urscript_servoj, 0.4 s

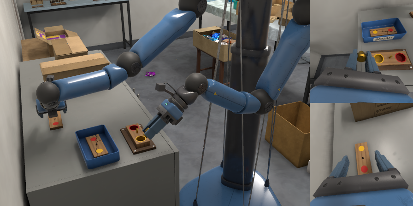R joints 29 56 38 -46 -104 -81, 525 -638 955, -52 -51 -69, -70 71 0, 78. L joints -40 22 101 0 -70 161, 567 -197 987, 61 -52 -60, -76 -60 -25, 27. Torso joints 637. Base. Camera 1356 215 1574, -79 -38 -47, -42 91 -4
servoj([0.5035, 0.9704, 0.6622, -0.8007, -1.8226, -1.4100]) # right
rq_move(44) # right
servoj([-0.7011, 0.3911, 1.7552, 0.0051, -1.2172, 2.8180]) # left
rq_move(182) # left
set_torso([0.637])
set_base([0.000, 0.000, 0.0000])

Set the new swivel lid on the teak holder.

servoj([0.5092, 0.9766, 0.5447, -0.7847, -1.7406, -1.3332]) # right
rq_move(77) # right
servoj([-0.7010, 0.3904, 1.7571, 0.0052, -1.2176, 2.8180]) # left
rq_move(215) # left
